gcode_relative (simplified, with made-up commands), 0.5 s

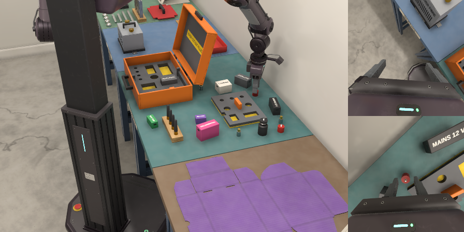R 379 -520 840, 0 0 -100, -99 -12 0, 42. L 338 336 970, 34 0 -94, 0 -100 0, 110. Base. Camera -1229 -908 1817, 74 36 -57, 42 -91 -3

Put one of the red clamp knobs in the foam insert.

T1 G91 G1 X0.2 Y0.5 Z-12.3
